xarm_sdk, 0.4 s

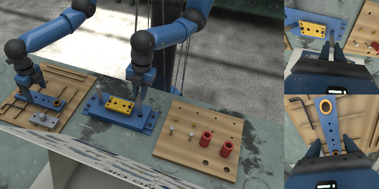R 533 -433 60, -1 0 -100, -99 14 1, 73. L 517 1 140, 10 -1 -99, 13 99 0, 19. Base. Camera 1111 138 842, -64 -14 -75, -22 98 1
right.set_servo_cartesian([532.9, -432.6, 59.7, 179.6, 0.0, -98.2])
right.set_gripper_position(657)
left.set_servo_cartesian([516.6, 0.6, 140.0, -180.0, 5.9, 172.5])
left.set_gripper_position(174)
base.move(0.0, 0.0, 0.0)

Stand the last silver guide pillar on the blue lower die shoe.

right.set_servo_cartesian([532.7, -432.5, 59.9, 179.6, 0.0, -98.2])
left.set_servo_cartesian([514.3, 1.6, 133.8, -180.0, 6.0, 172.5])
left.set_gripper_position(2)
base.move(0.1, 0.0, 0.0)
